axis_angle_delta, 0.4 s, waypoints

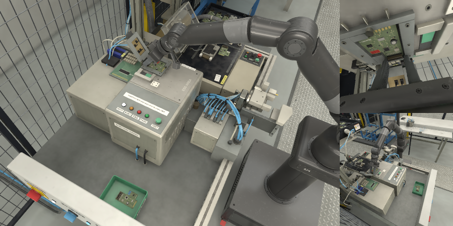R 78 -850 944, 0 -57 -82, 100 1 0, 35. Camera 803 -415 1721, -54 -23 -81, -47 88 6

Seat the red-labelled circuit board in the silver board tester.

position: -0.2 -1.0 4.6; rotation: -1.00 0.04 -0.08 5.8; gripper: 7.5
